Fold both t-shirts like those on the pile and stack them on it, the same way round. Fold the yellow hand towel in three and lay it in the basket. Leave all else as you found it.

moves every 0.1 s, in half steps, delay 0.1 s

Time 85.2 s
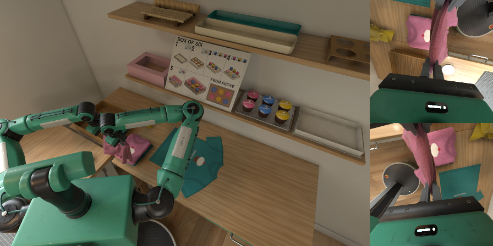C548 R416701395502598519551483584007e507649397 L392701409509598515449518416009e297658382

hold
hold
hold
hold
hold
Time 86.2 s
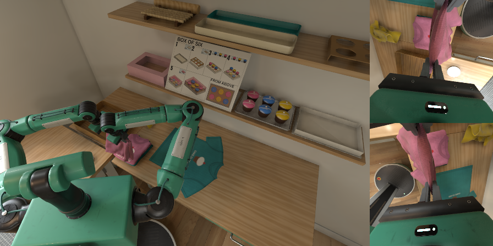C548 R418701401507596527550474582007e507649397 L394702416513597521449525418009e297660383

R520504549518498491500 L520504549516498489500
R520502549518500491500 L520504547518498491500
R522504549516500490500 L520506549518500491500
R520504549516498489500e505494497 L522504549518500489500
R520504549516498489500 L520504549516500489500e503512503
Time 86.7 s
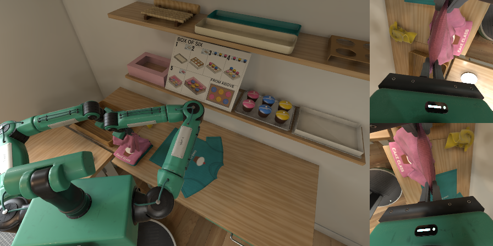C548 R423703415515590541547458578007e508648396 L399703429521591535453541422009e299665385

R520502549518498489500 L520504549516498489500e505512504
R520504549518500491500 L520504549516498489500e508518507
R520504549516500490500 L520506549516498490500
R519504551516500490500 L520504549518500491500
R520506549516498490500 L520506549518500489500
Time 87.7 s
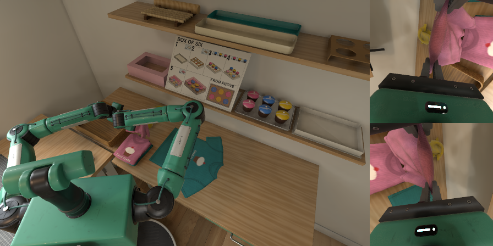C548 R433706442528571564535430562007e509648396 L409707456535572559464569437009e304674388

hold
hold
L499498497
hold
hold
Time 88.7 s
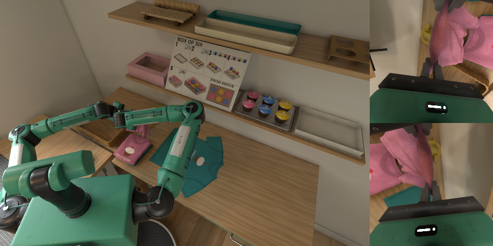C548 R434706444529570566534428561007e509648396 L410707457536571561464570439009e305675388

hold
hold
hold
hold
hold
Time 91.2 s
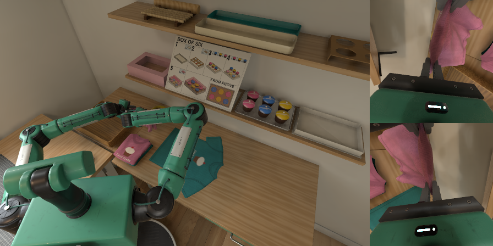C548 R442710457533560573531420552007e512651396 L418710471541560569469580449009e312681391

R496520492 L496520494
R490524486503500499500 L492524487503500499500
R489526482503500499500 L489526482
R488528479 L488526479
R489526477 L487526477503500499500
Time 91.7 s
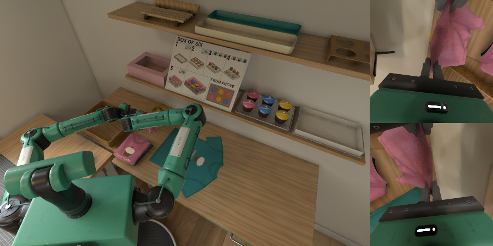C548 R441716455533557575530418549007e510654397 L417716470542557570470582451009e310686390

R487524475 L485526474
R484520473 L484522473
R482518471e478508510 L482518471
R481516468 L481516468
R480514464 L480514466499500502500
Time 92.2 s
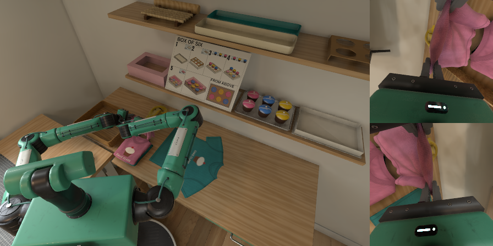C548 R437723449534557575530418549007e506658400 L413723463542557571471582451009e305691387

R480512464498500499500 L480512464497500501500
R480510464497500501500 L478510463497500501500
R479510461495500503500 L478510463495500503500
R477510461495500503500 L477510463
R479510461495500503500 L479510461495500503500
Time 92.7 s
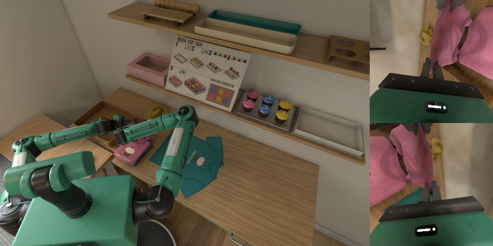C548 R432726440533559574530420551007e501660401 L408726455541559569470581449009e298693383

R479512461497500503500 L479514461495500503500
R478516463497500503500e480510508 L478516463494500504500
R478518463495500503500e474512508 L478520463
R478520463495500503500e479514508 L478520463497500503500
R477520461495500503500e479518508 L479522461497500503500
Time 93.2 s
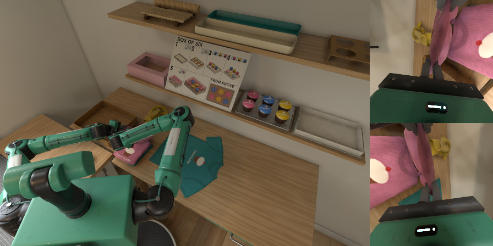C548 R426730431531563571532423554007e496663403 L402730445540563567468578446009e292693379

R479522461e472504508 L478520463495500503500
R480522464497500501500e464488507 L480520466495500503500e482500485
R482522467497500503500e466494506 L480522466e482498485
R484522467 L482522467497500501500e484506484
R484524467497500501500 L484524467497500501500
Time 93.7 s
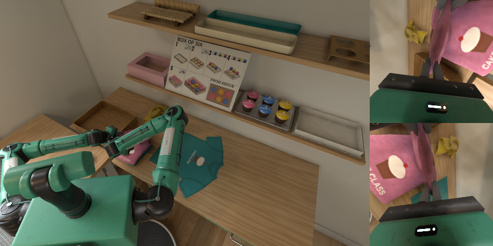C548 R421736422530566569534425557007e488664405 L397736436539566564466575443009e287694375

R483524469497500501500e465504505 L485524470497500503500
R484522472497500501500e459486503 L484524472
R484522472497500501500e463494503 L484524472
R485524470 L484526472499500502500
R486526472497500501500 L485524474
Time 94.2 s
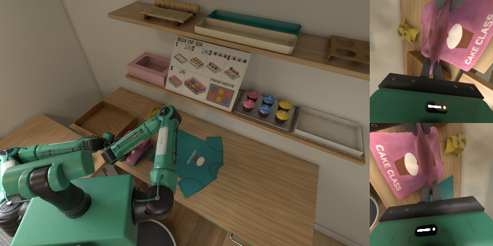C548 R416743414529568567535427559007e479664406 L393743428538568563465573442009e282697370

R487524475 L487524475497500501500
R489526475 L487526475
R489524477 L487524477
R492514485 L493516483
hold
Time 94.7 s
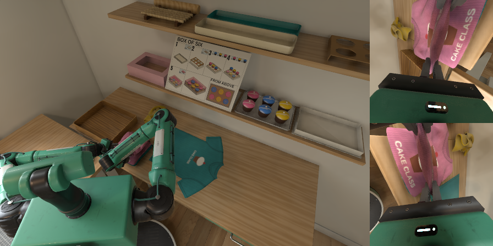C548 R413749408529569567535428560007e473671407 L389749422537569562465572441009e279701365

R503500497
hold
hold
hold
R503496499
L503498497
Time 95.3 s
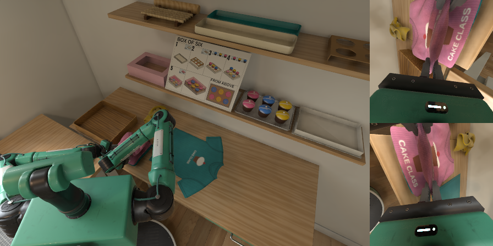C548 R412750407529569567535428560007e472672407 L388750421537569562465572441009e279702365

hold
hold
L503498499
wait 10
R503500497
R503506492 L502506494
R501514490 L501512490502500501500
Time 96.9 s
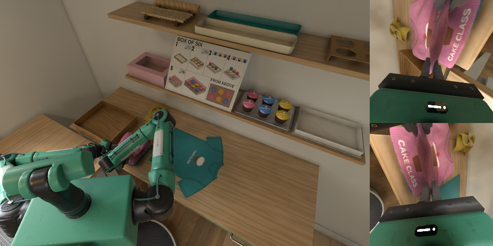C548 R412750407529569567535428560007e473672407 L389750421537569562465572441009e279702365

R500516487503500499500 L500516487503500499500
R499512489 L499514489
R497508489 L499510489
R499506489500500500509 L499504491502500501510
R501502492e488494498 L499502491502500501507
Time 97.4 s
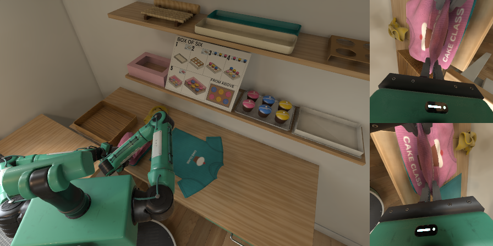C548 R412754405529568567535427559007e470675407 L388754419538568563465573441009e278705363

R500498494500500500518e485480499 L498498493500500500511
R498496493e488484498 L498496493
R497496491e492494499 L498496493500500500514e498494499
R496500486e489496501 L496500486
R493494483499500502500e479484499 L493492483499500502500e492488493
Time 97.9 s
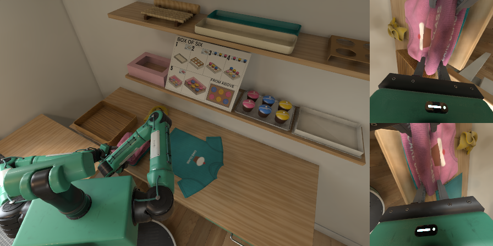C548 R411754403529568567534427559030e467673406 L387755417538568563465573441031e277705362

R488500473497500501500e466484495 L487500470497500503500
R484500467495500503503e472488497 L482502467495500503500
R481496468494500504500 L481496468495500503500
R484498467494500504500 L485498468494500504500
R490500473494500504500 L488502473494500506500
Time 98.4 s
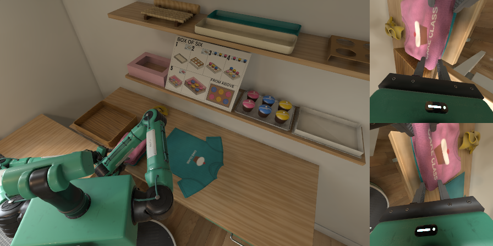C548 R407754397528570565536429561033e460669406 L383754411537570561464571440031e274703359

R493498483492500506500 L493496483492500506500
R497494491490500505500 L499494491490500505500
R501488496489500507500 L503486497489500507500
R504478501487500508500 L504478501487500508500
R506470502484500511500 L506470502484500511500
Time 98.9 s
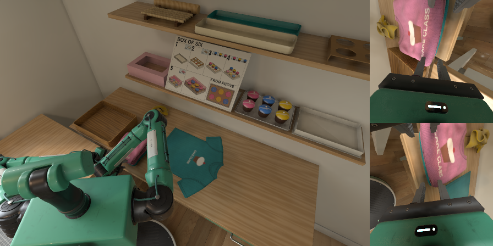C548 R405753393525576560539436566033e463670406 L381753407533576555461564434031e273700359

R507460504479500512500 L507462504479500512500
R508454507479500514500 L511454506477500513500
R511448510476500515500 L511446510476500515500
R515444513473500516500 L515442513473500516500
R517440518471500518500 L517438518471500518500
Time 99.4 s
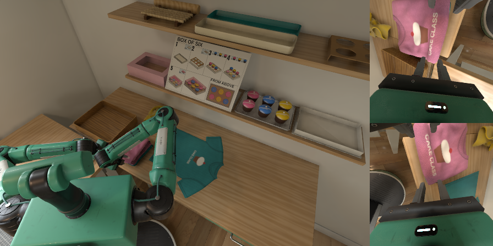C548 R407743395516588544545454576033e479665406 L383743410524588540455547424031e279689369

R516442520473500518500e592502482 L519438519471500518500
R513460513481500513500 L513460511481500513500
L506484502
hold
hold
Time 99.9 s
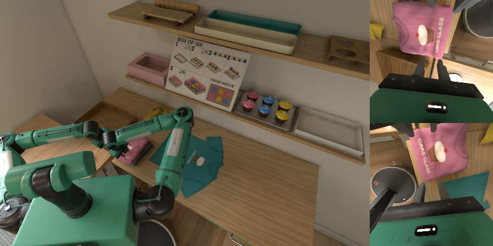C548 R410732399505596526549475583033e497664403 L386732414513597523451526417031e288679378

hold
hold
R503502499
hold
L501500498
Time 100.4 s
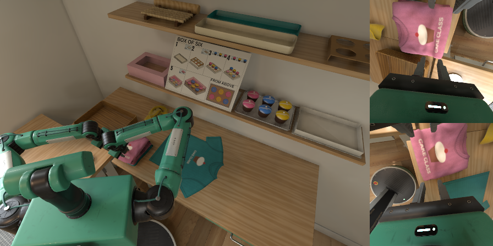C548 R410732399505596527549474583033e497664403 L386732414513596523451526417031e288679378

hold
hold
hold
B501498493
L501498496 B504495481
B507492466
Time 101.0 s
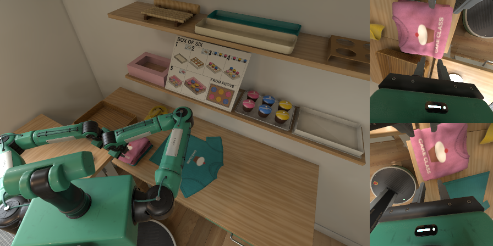C548 R410732399505596527550474583033e498664403 L386732414514596523450527417031e289679379

B509489454
B511487442
B512484433
R501498496 B513483426
B514482423
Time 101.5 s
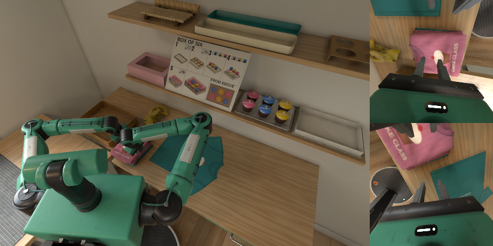C548 R436732403510596525563474573033e523664391 L415732421517596520437526427031e313679404

B515482422
B514482423
B513483428
B512485435
B510487445
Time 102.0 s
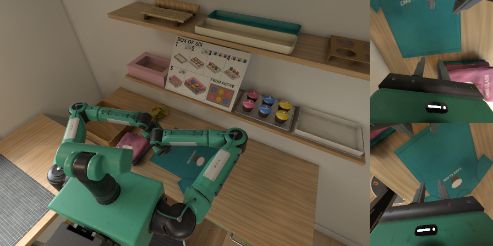C548 R477732399516596522581474553033e557664364 L462732423522596515419526447031e358679434

B508490456
B506493469
B503496484
hold
hold
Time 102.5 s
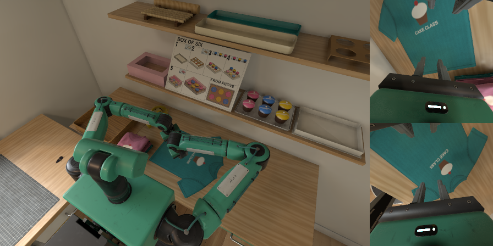C548 R497732393519596519587474541033e571664347 L485732418524597512413526459031e385679444

hold
hold
hold
hold
hold
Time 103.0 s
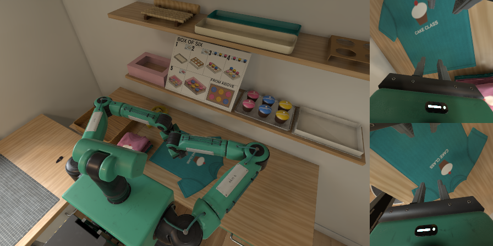C548 R497732393519596519587474541033e571664347 L485732418524596511413526459031e384679444

R502498494 L495498496500498500500
R519502481495492503500 L483502488496492505500
R538504468491486508500 L469506479492486510503
R549508459488484511500 L462508475492482512500
R549510459488482511500 L459510478494482513500
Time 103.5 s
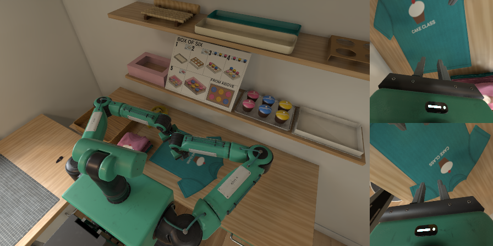C548 R500733390516597517586478546033e575665342 L481733416520597510414522454034e384679444

R546514463487482508500 L458514482492482512500
R543516466487482508503 L458516488492482512500
R540518469487482508500 L459518491491482514500
R542518470489482509500 L461518496492482512500
R541518471489484509500e524510447 L464520501492482512500
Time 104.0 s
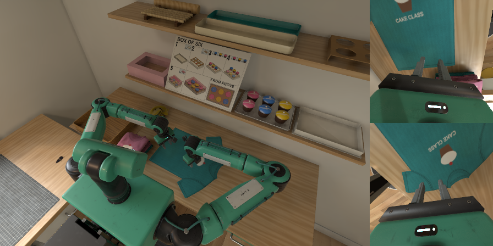C548 R513737381506600507578491561036e586669325 L471737412508600505421510439034e380681443

R539520473489484509500e520506452 L466520508492482512500
R535522476492482504500e515510461 L468524513493482508500
R535524478496482501500 L469526517497482503500
R534530480498482499500 L467532518500482500500
R535532482500482500500 L467532518503482499500
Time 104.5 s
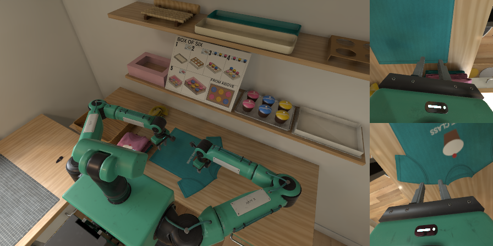C548 R523743375500600500568500573036e592672313 L462743414500600499432499427034e374684442

R535536484500482500500 L464536520500482500500
R532540485500482500500 L463538522500482500500
R531542489501482498500 L463542523500482500500e461510489
R528540492501484498500 L463540522500482500500
R516524495500490500500 L476524515
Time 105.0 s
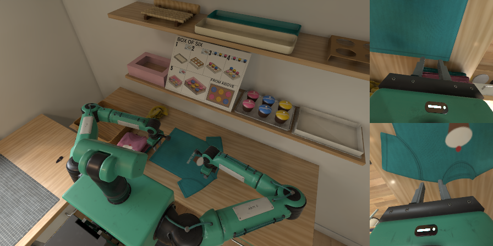C548 R532753371500600500555500584036e594677304 L453753420500600500445500417034e363687439

R506508496
L499500497
hold
hold
hold
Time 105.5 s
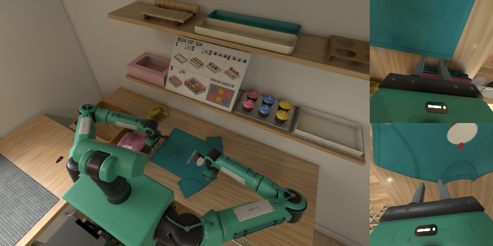C548 R535756371500600500551500586036e595678303 L450756422500600500449500414034e359688438

R498498499 L498498499
R496496501 L498496499
hold
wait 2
R503516499 L501516498500498500503
R504532499502500501503 L503532499500498500504
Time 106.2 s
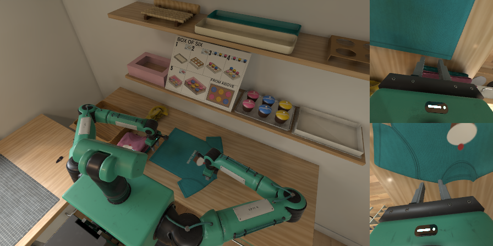C548 R534756371500600500551500586036e594678303 L450756422500600500449500414034e359688438

R504538499 L503540499
R504534501500500500503 L503534499
R500530500e496510513 L501530496
R500526500 L501526496
R501522498 L501522498
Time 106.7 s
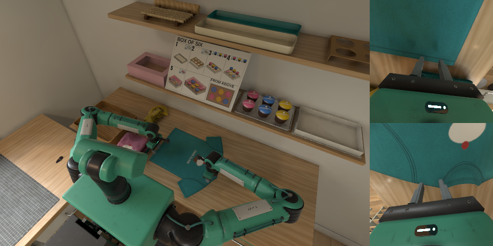C548 R535765371500600500551501586040e594682304 L451765422500600500449500414038e361692438

R499518497 L500518500
R499514497 L500514500
R500512500 L499510497
L499506497
R499502497
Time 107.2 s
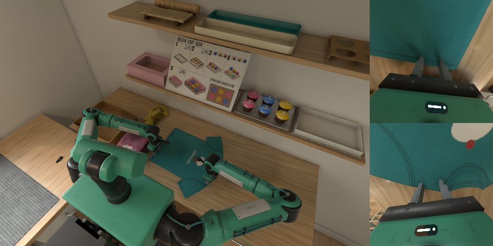C548 R535770371500600500551500586040e594684305 L451770422500600500449500414038e361695438

hold
hold
hold
R499502497500500500493 L499502497500500500495
hold
hold
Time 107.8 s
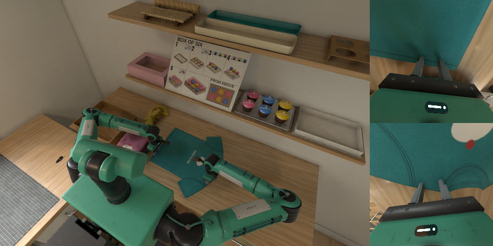C548 R535770371500600500551500586033e594685305 L451770422500600500449500414034e361695438

hold
R501500498500500500494 L500500500500500500493
hold
hold
L499502497
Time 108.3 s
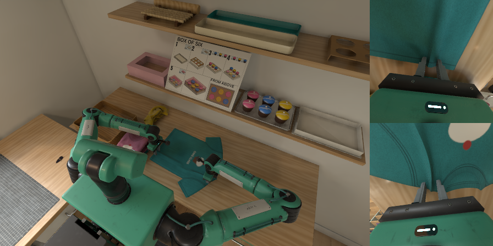C548 R535770371500600500551500586027e594685304 L451770422500600500449499414027e362695438

R499502497500500500494 L499502497501500498495
hold
hold
hold
R499500497500500500495 L498502499500500500494
hold
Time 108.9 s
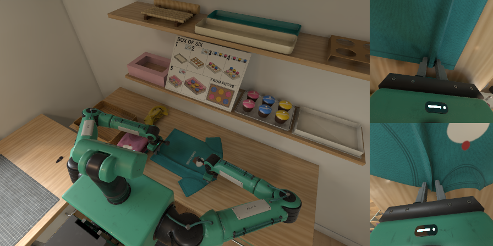C548 R535770371500600500551500586021e594685304 L451770422500600500449500414022e361695438

hold
hold
R498502499498500499493 L498500499502500501494
hold
R499500497500500500500
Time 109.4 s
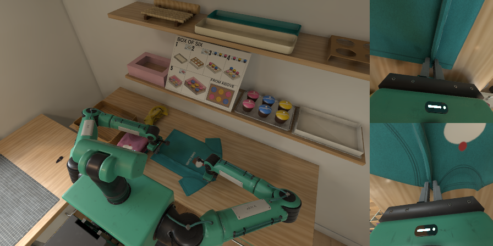C548 R535770371500600500551500586010e594685305 L451770422500600500449500414010e361695438

hold
R501502498500500500497 L501502498500500500497
L501502498500500500497
L499500497500500500495
hold
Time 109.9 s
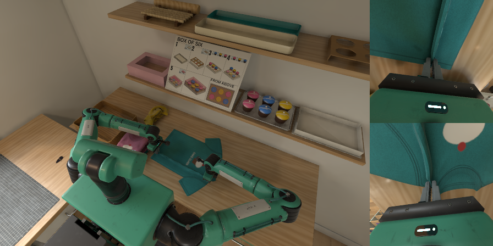C548 R535770371500600500551500586005e594685305 L451770422500600500449500414003e362695438

hold
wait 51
R499474497 L499476497
R499448497 L497450497
R497434495 L497434495
R496434492e503466492 L496434492e496468505
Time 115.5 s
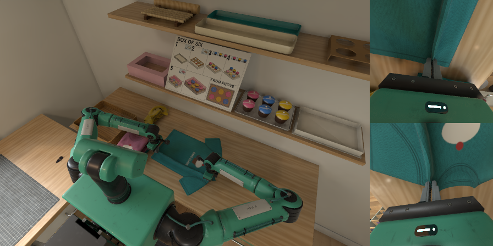C548 R536765371500600500551500586005e594682304 L451765422500600500449500414003e361693438

R494434492e502464494 L494434492e494466504
R494434492 L494434494e497466503
R495436490 L492434491
R496436488 L493434489
R494434487 L494434487
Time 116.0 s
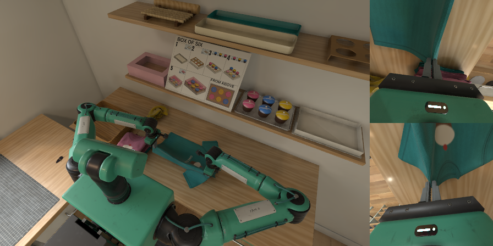C548 R534748370500600500551500586005e595674301 L450748420500600501449501414003e359685439

R492434487 L494434487
R490432484 L490432484
R488430479 L485428480
R484426473498500499500e499462489 L484426473497500501500
R481424468497500501500e494460492 L481424468
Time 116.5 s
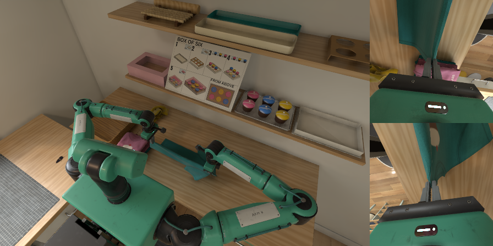C548 R533731366500600500551500586005e595667297 L448731417500600501449501414003e358677439

R478424465e496462488 L478424463497502501500
R477426461497500501500 L475424460497502503500
R476428458496500501500 L474426458497500503500e497460497
R476432458495500503500 L474430458497500503500e495458496
R475436460495500503500 L475436460495500503500
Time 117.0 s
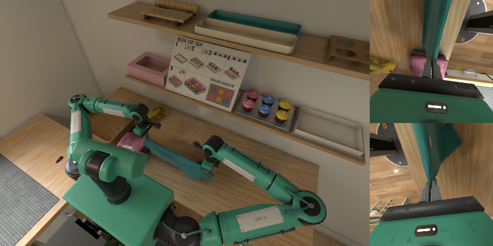C548 R527711358499600498551502586005e595657293 L443711408499600498449498414003e356668438

R477442461 L477442463
R477448463496500501500 L478448463497500503500
R478452465495500503500 L478450463497500503500
R480454466495500503500 L478454463495500503500
R480456464497500503500 L478456465
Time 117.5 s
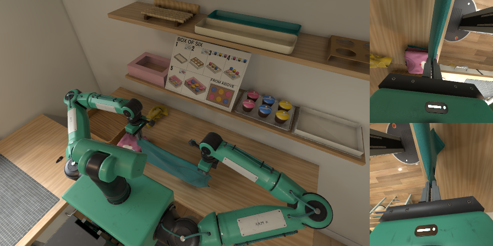C548 R522696348497600495551506586005e593650291 L437696398497600495449494414003e355660437

R478460463497500503500 L476458465495500503500
R478462463495500503500e492476491 L476460465
R478464465495500503500 L478464463495500503500
R478466465495500503500 L478468463494500504500
R478470465495500503500 L478470463494500504500
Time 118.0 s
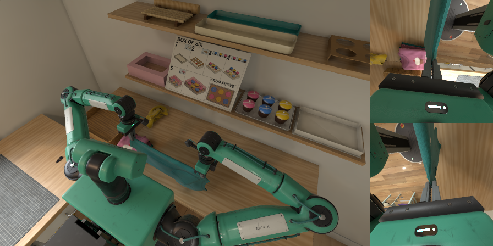C548 R516686339495599491551510586005e592644287 L432686389495600491449490414003e355654435

R480476466495500503500 L479476468
R486484479 L486486479497500501500
R495494490
L499498497
hold
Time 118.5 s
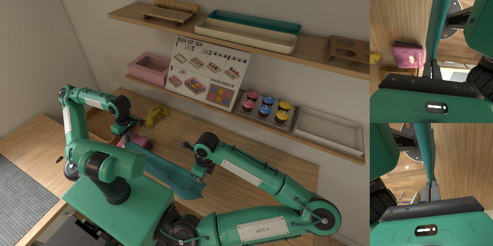C548 R513681333493599489550513585005e591642286 L428681383493599488450487415003e354651434

hold
hold
hold
hold
hold
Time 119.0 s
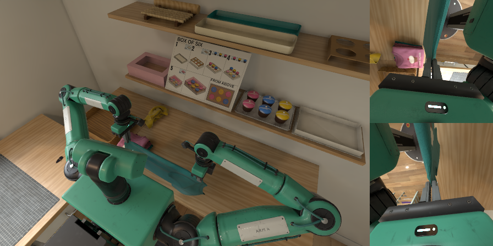C548 R513681333493599488550513585005e591642286 L428681383493599488450486415003e354650434

hold
hold
hold
hold
hold
